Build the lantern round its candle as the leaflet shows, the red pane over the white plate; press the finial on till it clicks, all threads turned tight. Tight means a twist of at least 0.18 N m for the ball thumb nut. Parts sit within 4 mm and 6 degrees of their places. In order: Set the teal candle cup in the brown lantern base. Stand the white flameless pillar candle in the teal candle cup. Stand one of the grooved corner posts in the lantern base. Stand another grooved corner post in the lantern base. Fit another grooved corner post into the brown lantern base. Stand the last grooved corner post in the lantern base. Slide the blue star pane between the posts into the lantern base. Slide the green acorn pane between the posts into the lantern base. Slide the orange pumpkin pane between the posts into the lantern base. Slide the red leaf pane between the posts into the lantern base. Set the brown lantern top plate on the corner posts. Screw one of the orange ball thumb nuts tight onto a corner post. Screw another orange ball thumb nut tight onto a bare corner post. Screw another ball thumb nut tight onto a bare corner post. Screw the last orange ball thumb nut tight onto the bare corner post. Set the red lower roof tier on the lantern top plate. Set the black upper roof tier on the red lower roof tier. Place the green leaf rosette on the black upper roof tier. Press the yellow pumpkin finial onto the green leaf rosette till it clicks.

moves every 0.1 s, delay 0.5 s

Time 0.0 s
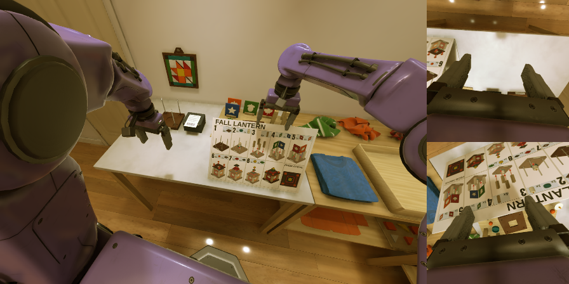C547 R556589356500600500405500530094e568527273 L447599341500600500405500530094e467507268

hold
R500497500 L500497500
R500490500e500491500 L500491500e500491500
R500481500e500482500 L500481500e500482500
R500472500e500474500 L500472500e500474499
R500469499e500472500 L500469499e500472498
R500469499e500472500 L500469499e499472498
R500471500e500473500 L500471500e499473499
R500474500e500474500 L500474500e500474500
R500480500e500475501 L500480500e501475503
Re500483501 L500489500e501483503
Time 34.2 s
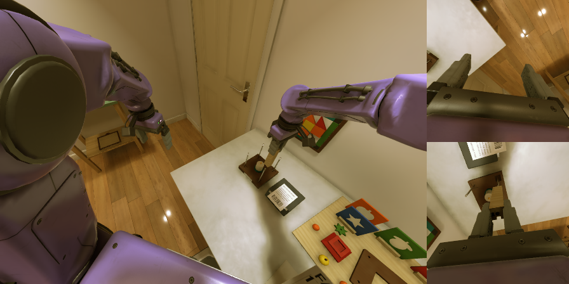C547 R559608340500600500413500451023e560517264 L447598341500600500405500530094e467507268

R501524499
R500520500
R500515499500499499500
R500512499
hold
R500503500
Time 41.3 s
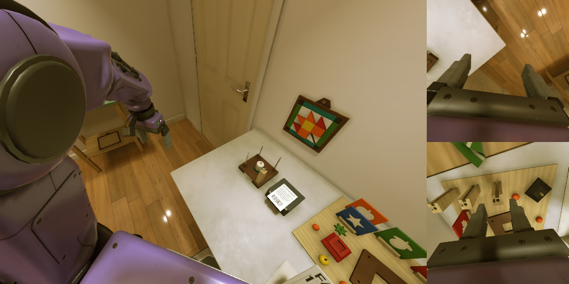C547 R671641206499600500413500451042e615527223 L447598341500600500405500530094e467507268

R500535500500504500500e516522505
R501530500
R500519500
hold
hold
hold
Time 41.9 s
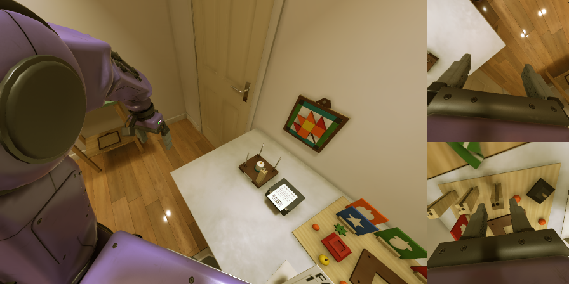C547 R671647207499600500411500454042e617529225 L447598341500600500405500530094e468507268

hold
hold
R500500500500500500460
R500499500500500500460
R499499500500500500460
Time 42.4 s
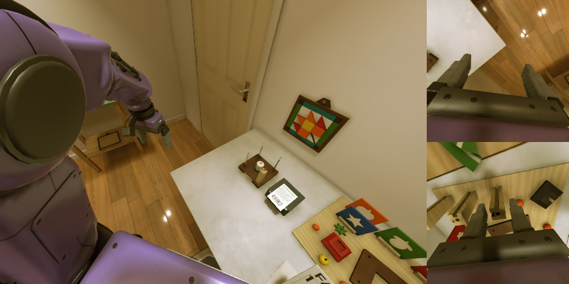C547 R671653207500600500411500455042e620534225 L447598341500600500405500530094e467507268

hold
hold
R500500500500500500477
hold
hold
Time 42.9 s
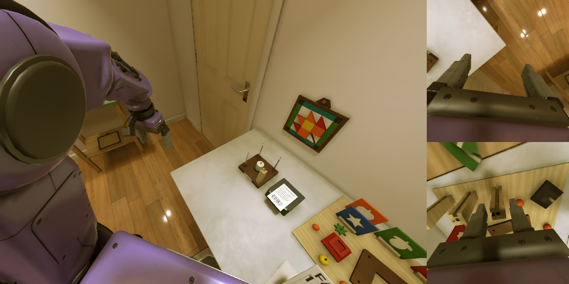C547 R671653207500600500411500455042e620534225 L447598341500600500405500530094e467507268

R500494500
R500483500
R497472504
R490465512
R478467526
R465473542
R455481554e462472533
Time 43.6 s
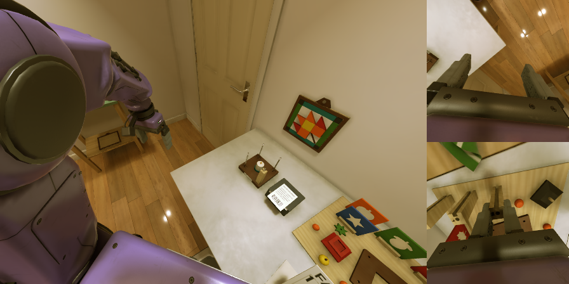C547 R671653207500600500411500455023e620534225 L447598341500600500405500530094e467507268

R451485560e459475536
R449486561500499501500e456478535
R449487562e453480532
R448487561e450483529
R448487562500499501500e448487526
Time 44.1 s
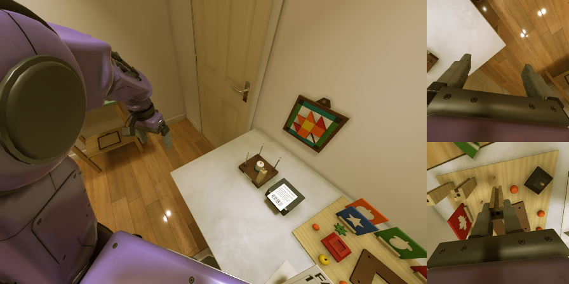C547 R665640214500600500411500455023e611523230 L447598341500600500405500530094e467507268

R449486562e446490524
R449486562e445493521
R449486562501499501500e445495517
R449487562e446498513
R449487562501499501500e448501510
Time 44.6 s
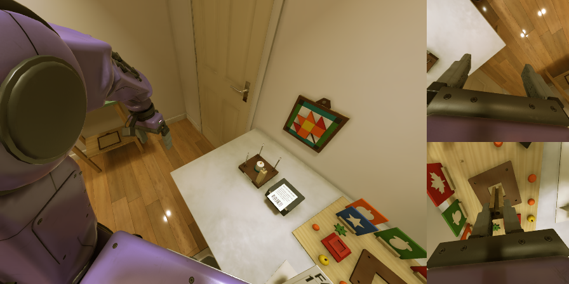C547 R644634240501600500411500454023e591514245 L447598341500600500405500530094e467507268

R448487562e455501505
R448486562e469497495
R449486562e484494489
R449486562500498501500e497493487
R449486563501497501500e502496492
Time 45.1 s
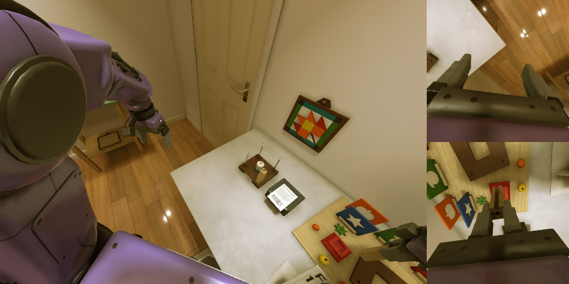C547 R623628266501600500411500453023e567511254 L447598341500600500405500530094e467507268

R449485563501497501500e507498498
R449485563e508502505
R448485564e512505510
R448486564e511509516
R449486564e509513522
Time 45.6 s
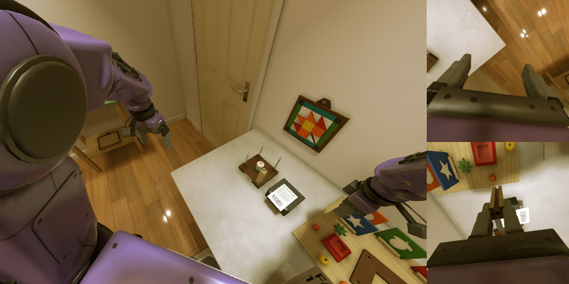C547 R602623292501600499412500453023e554510253 L447599341500600500405500530094e468507268

R449486563e508517526
R449487563e505522531
R448488563e504527534
R448489563e504533538
R449490562e504541540
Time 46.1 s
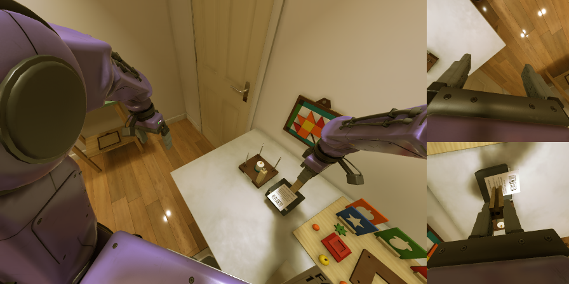C547 R580616318501600499413500450023e556511256 L447598341500600500405500530094e467507268

R455491556e501544538
R464493546e497543532
R475495531e496532522
R487497516
hold
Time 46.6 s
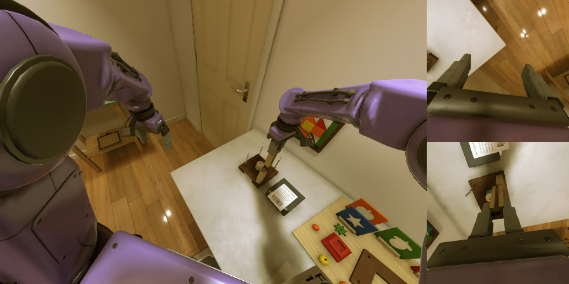C547 R558611345500600499413500450023e558521269 L447599341500600500405500530094e467507268

hold
hold
R500500501
hold
hold
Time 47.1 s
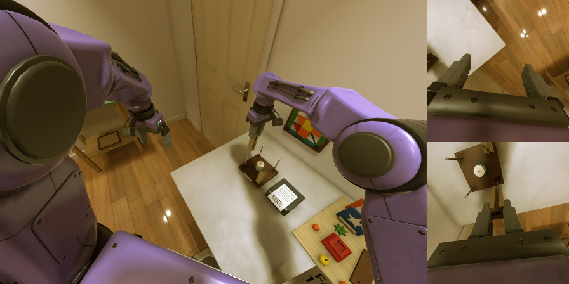C547 R544609362500600499413500450023e557537281 L447599341500600500405500530094e467507267

R500510500500498500500
R500520501500496500500
R500524501
R500520501e504508505
R500515500500499500500e506506503
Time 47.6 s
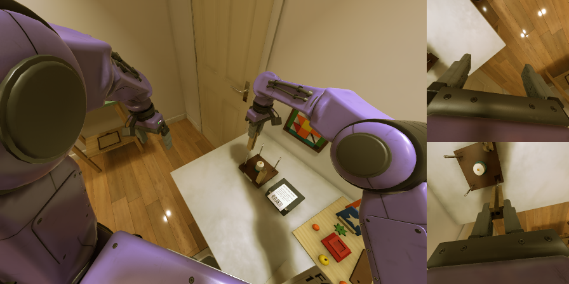C547 R544609363500600500413500450023e557537282 L447599341500600500405500530094e467507268

R500512500e506505503
Re504504502
hold
hold
R500500500
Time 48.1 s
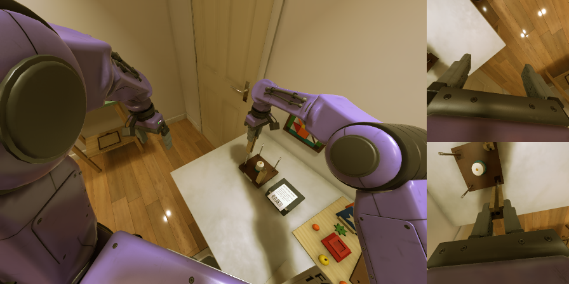C547 R543615363500600500415500447023e558540283 L447599341500600500405500530094e467507268

hold
hold
R500510499
R500522499
R500537499
R500545500
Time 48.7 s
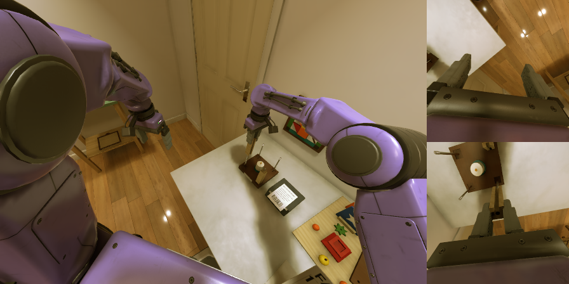C547 R543618363500600500415500447023e559542284 L447599341500600500405500530094e467507268

R500550500500499500500
R500550500500498500500
R500544500501497500500
R500535500501497500500e503520506
R500524500501497500500e504515505
R500517499e507511503
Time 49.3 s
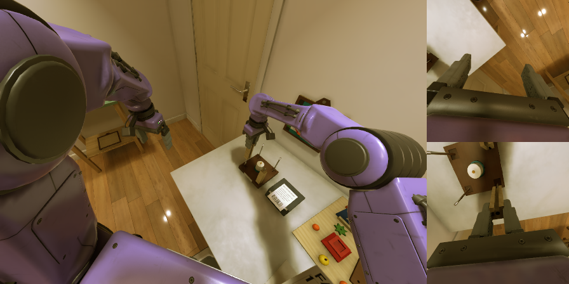C547 R544629363500600500415500447023e559546286 L447598341500600500405500530094e467507268

R499512499
R500510499
R500507500
hold
hold
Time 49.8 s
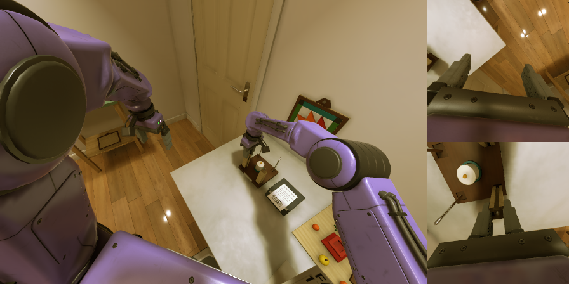C547 R544646363500600500417500444023e560555289 L447598341500600500405500530094e467507268

hold
hold
R500501500500500500519
hold
hold
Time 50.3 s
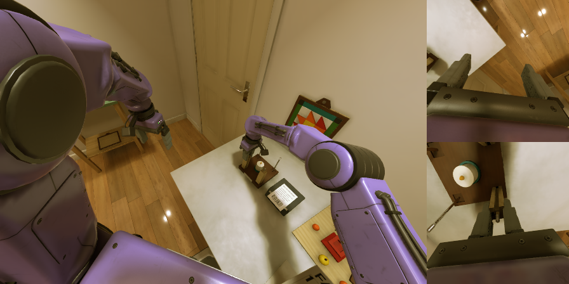C547 R544650363500600500418500443023e561558290 L447598341500600500405500530094e467507268

hold
hold
hold
R500484500
R501469499500501500500
R510457490500504500500
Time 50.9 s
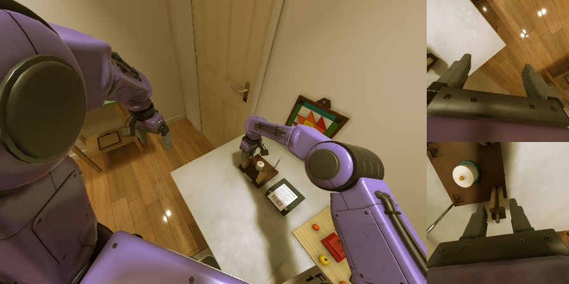C547 R544650363500600500418500443042e561558290 L447599341500600500405500530094e467507268

R521457478500507500500
R536469463500511500500
R547484451499515500500
R554495444499517500500
R555500442499518500500
R555501442499519500500
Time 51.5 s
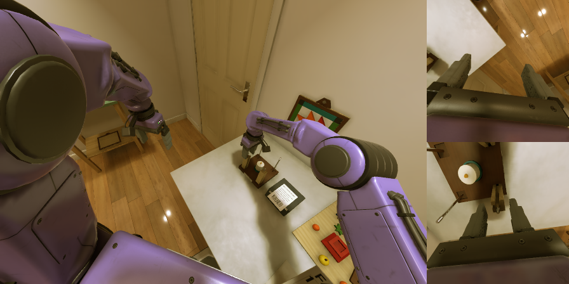C547 R544642362500600500417500444042e561552288 L447599341500600500405500530094e467507268

R555502441499519500500
R556503441499519500500
R556503441499518500500
R556504442499518500500
R555504442499518500500
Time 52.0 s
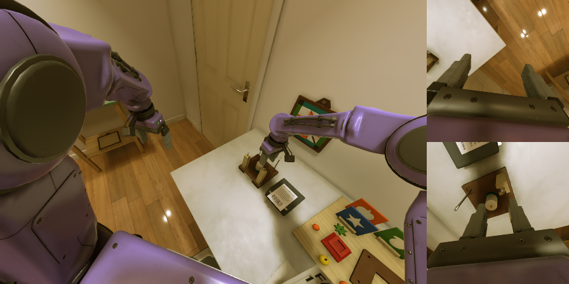C547 R563635343500600501407501463042e572530276 L447598341500600500405500530094e467507268

R555504442499518500500
R555503442499519500500
R556503441499519500500
R556503441499519499500
R556504441499518499500
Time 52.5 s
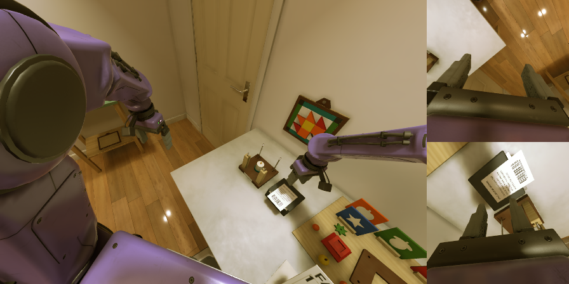C547 R586635319500600501401500489042e582519261 L447598341500600500405500530094e467507268

R555504442499518499500e522499466
R556504442499518500500e522502466
R556503442499519500500e521504467
R556503441499519500500
R556503441499518499500e514505479
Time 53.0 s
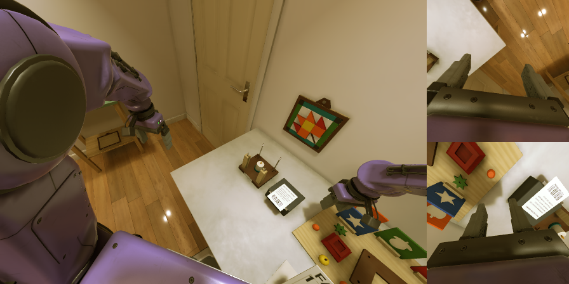C547 R610637295500600501401499516042e592515247 L447598341500600500405500530094e467507268

R555504441499518499500e510505492
R556504441499518499500e509507503
R556503441499519499500e511510507
R557502442499518499500e516514503
R557502442499518499500e520518499
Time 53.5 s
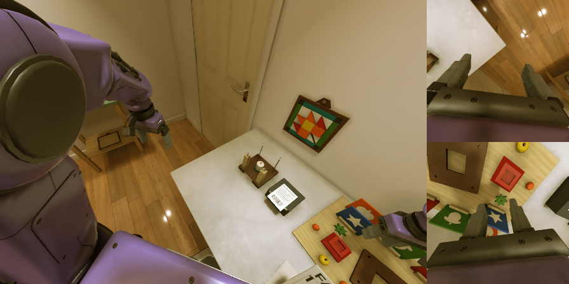C547 R633638270499600501409499542042e601516232 L447598341500600500405500530094e467507268

R556503441499518499500e524522494
R555503441499518499500e525525494
R553503444499518499500e526528490
R546502452500515499500e523526488
R536502461500512499500e519523487
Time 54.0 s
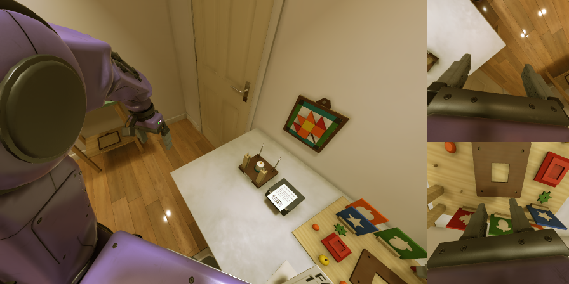C547 R657640246499600500424499565042e607519230 L447599341500600500405500530094e467507268

R526501472500509499500e513517489
R517501481499506499500
R509500490
hold
hold
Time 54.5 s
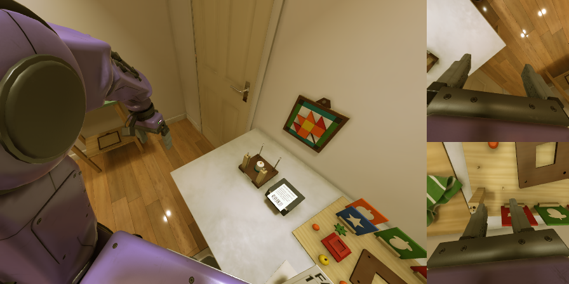C547 R679641222499600500443500582042e617530226 L447598341500600500405500530094e467507268

R501499500500500500500
hold
R500500500
R500508500500502500500
R500523500500505500500
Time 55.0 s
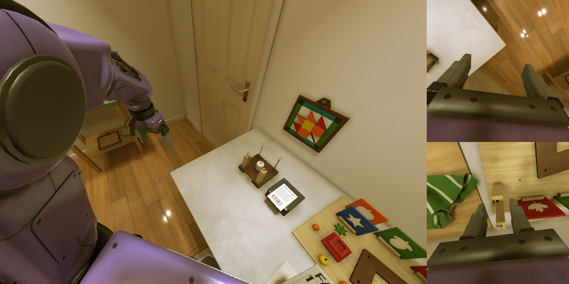C547 R687641214500600500450500587042e621535223 L447598341500600500405500530094e467507268

R500532500500505500500
R500533500500504500500
R500524500
R500513500
hold
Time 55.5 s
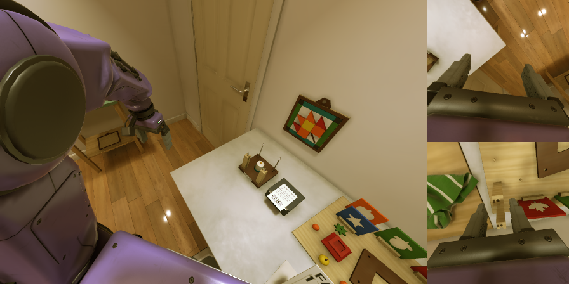C547 R687641214500600500451500587042e621535223 L447598341500600500405500530094e467507268

hold
hold
hold
R500500500500500500460
R500500500500500500460
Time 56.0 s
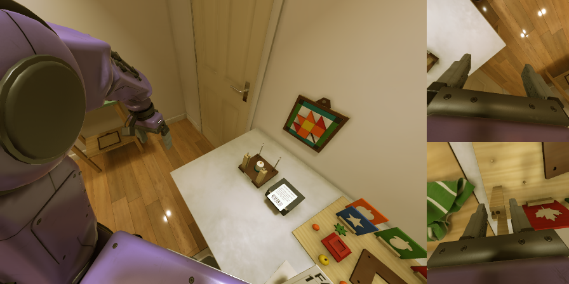C547 R687653214500600500455500589042e625542223 L447598341500600500405500530094e467507268

R500499500500500500465
hold
R500498500
R500488500
R498477501500499500500
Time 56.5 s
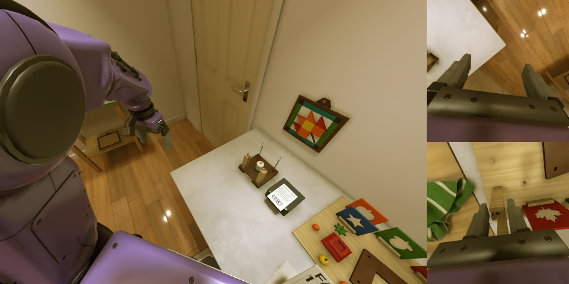C547 R687653214500600500455500589023e625542222 L447598341500600500405500530094e467507268

R493467508500494500500
R485464518500488500500
R473469535500478500500
R463477549500468501500
R456483560500462501500
R453485563500459501500
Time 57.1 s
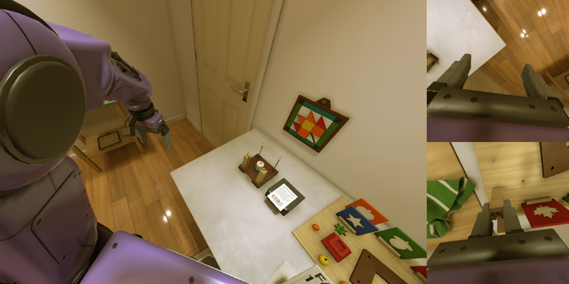C547 R687648214500600500455500589023e624540223 L447598341500600500405500530094e467507268

R452485564500458501500
R451485564500458501500
R452485564500458501500
R452485564500459501500
R452485564501459501500
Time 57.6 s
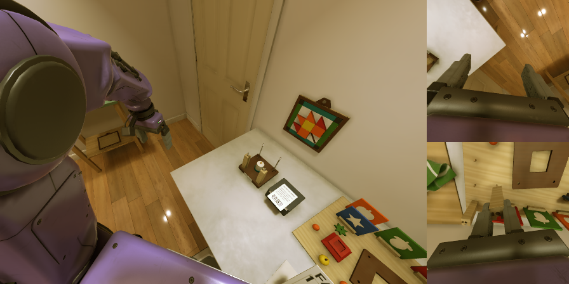C547 R674637232500600500424501565023e614526228 L447598341500600500405500530094e467507268

R452485564501459501500
R452485564501458501500
R452485564500458501500
R452485564500458500500
R452485564500459500500
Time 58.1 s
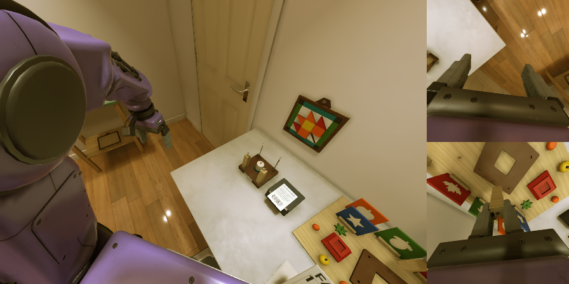C547 R654631259500600499400500509023e602516234 L447598341500600500405500530094e467507268

R452485564501459501500
R452485564501459501500
R452485564501458501500
R452485565501459501500
R452485565501459501500
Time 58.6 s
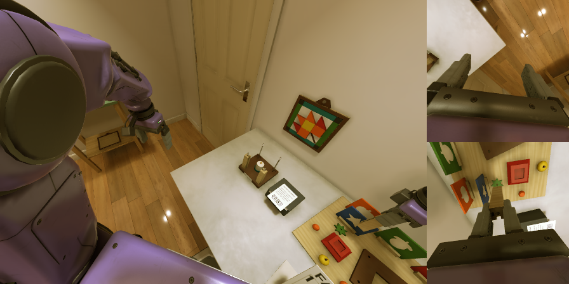C547 R633624286501600499413500450023e594513239 L447598341500600500405500530094e467507268

R452485565501459501500e493514533
R452485564501459501500e492517535
R452485564501459500500
R452485564501459500500
R454486562501460501500
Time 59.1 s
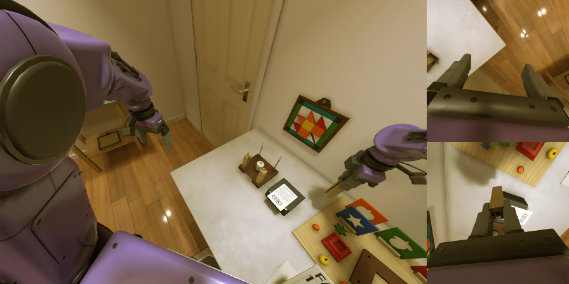C547 R613618313500600499458499409023e591515247 L447598341500600500405500530094e467507268

R461488552501467501500
R470491540501474501500
R480493528501482501500
R487495519501488500500
R492497510501493500500
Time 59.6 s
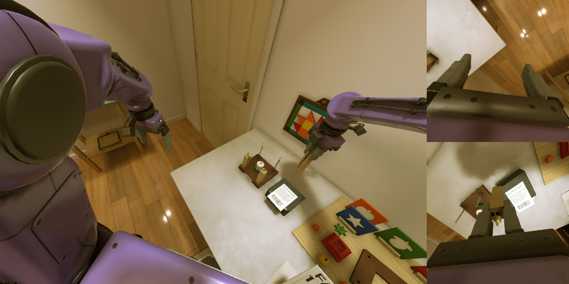C547 R593612340501600499518499402023e587522262 L447598341500600500405500530094e467507268

R496499505500497500500
hold
hold
hold
R501511500501498500500
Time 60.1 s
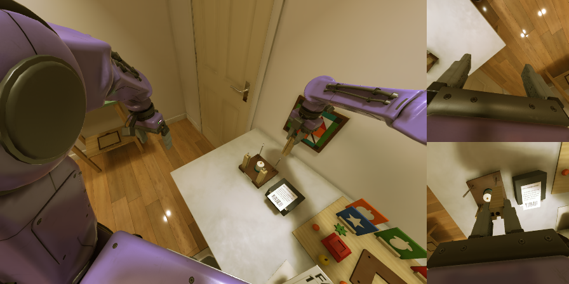C547 R582608355500600500548500413023e583532273 L447598341500600500405500530094e467507268

R501520500501496500500
R501524500
R501520501
R501515501
R500512500
hold
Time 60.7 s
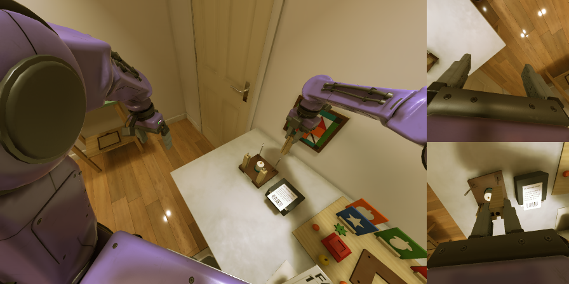C547 R581609356500600500550500413023e582533274 L447598341500600500405500530094e467507268

hold
R500501500
hold
hold
R500511500
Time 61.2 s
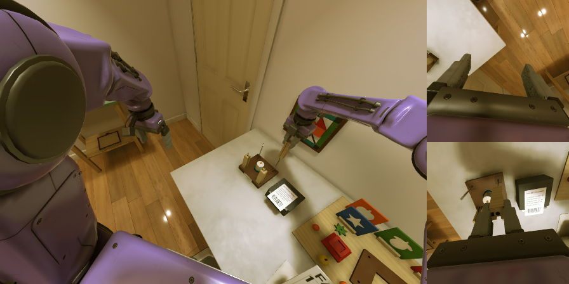C547 R582617356500600500553500415023e583536276 L447598341500600500405500530094e467507268

R500522500
R500536500
R500545500
R500550500500499500500
R500550500500497500500
R500544500501496500500
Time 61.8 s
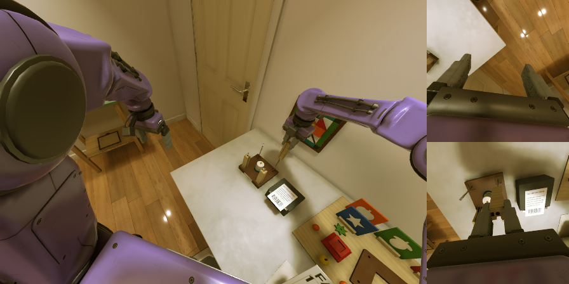C547 R582619356500600500553500415023e583536276 L447598341500600500405500530094e467507268

R500536500501496500500
R500525500
R500517500
R500512500
R500509500
